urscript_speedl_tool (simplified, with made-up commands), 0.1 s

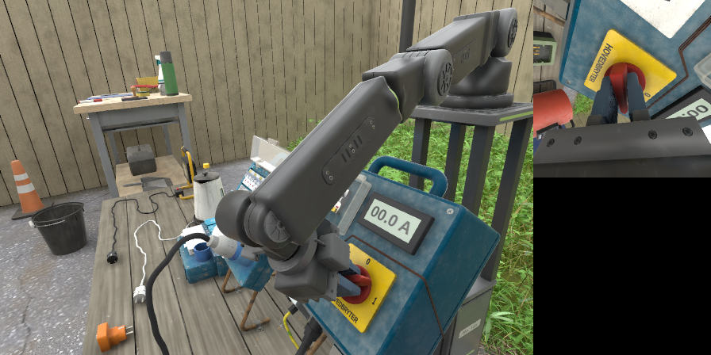R 86 282 334, 65 72 25, 23 -50 84, 16. Camera 654, -3 35 94, 100 7 0

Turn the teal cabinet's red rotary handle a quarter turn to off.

speedl(in_tool([-0.002, 0.001, 0.002, 0.03, -0.02, -1.75]), a=5)
rq_move(255)
